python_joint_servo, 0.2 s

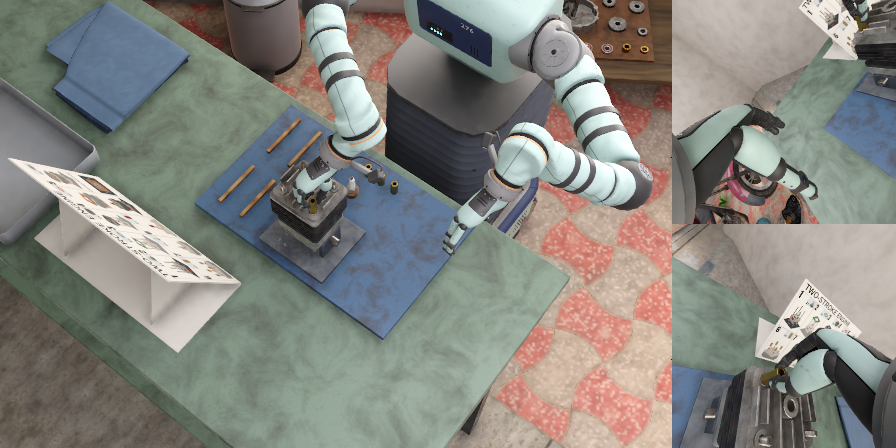R joints 129 18 -97 50 -125 103 -125, 639 35 242, 1 0 -100, 87 -50 1, 2, tips 12 29 105, 14 51 105, 5 38 58. L joints 71 73 -15 103 118 -121 70, 540 307 286, 0 0 -100, -98 18 0, 81, tips 13 7 104, 17 -86 105, 3 -86 105. Torso joints 178. Base. Camera 1276 623 1719, -37 -31 -87, -62 79 -2
right.servo_j([2.256, 0.309, -1.700, 0.881, -2.174, 1.806, -2.178])
right.gripper.move(0.002)
right.move_thumb(0.012, 0.029, 0.105)
right.move_index(0.014, 0.051, 0.105)
right.move_middle(0.005, 0.038, 0.058)
left.servo_j([1.245, 1.271, -0.261, 1.805, 2.055, -2.113, 1.220])
left.gripper.move(0.081)
left.move_thumb(0.013, 0.007, 0.104)
left.move_index(0.017, -0.086, 0.105)
left.move_middle(0.003, -0.086, 0.105)
torso.move(0.178)
base.move(0.000, 0.000, 0.000)

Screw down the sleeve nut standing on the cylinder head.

right.servo_j([2.256, 0.308, -1.700, 0.881, -2.174, 1.807, -2.178])
right.move_thumb(0.014, 0.028, 0.105)
right.move_index(0.013, 0.052, 0.105)
left.gripper.move(0.080)
left.move_thumb(0.013, 0.008, 0.104)
